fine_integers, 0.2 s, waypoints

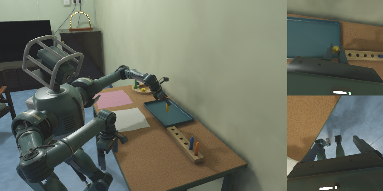R 388 -152 928, 0 0 -100, 0 -100 0, 110. L 525 403 957, 52 33 -79, 54 -84 0, 17. Base. Camera 770 -849 1613, -28 86 -43, 95 32 1
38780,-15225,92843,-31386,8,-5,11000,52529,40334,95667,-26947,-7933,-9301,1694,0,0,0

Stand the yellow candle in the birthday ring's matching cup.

38774,-15227,92832,-31394,7,-8,11000,45034,50004,95702,-25930,-9706,-8944,1110,-25,27,0
